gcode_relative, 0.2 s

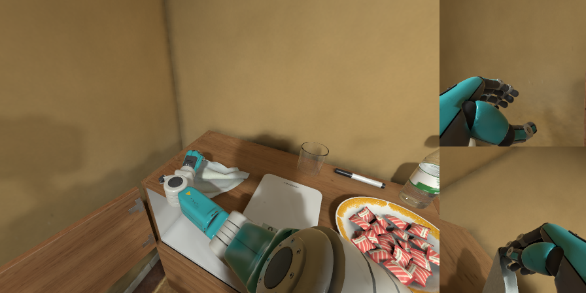R 402 -464 857, 24 -77 -59, 17 -57 81, 0, tips 9 36 81, 13 35 83, 3 34 84, -8 29 80, -17 30 72. L 339 210 792, 76 -44 -47, -64 -63 -44, 35, tips 10 -9 82, 14 -53 83, 2 -54 83, -8 -54 80, -18 -55 72. Head -60 33. Camera 90 -78 1223, 42 -73 -55, -87 -50 0

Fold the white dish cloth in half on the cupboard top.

T2 G91 G1 X0.0 Y0.0 Z0.0 A0.0 B0.0 C0.0 S34.6
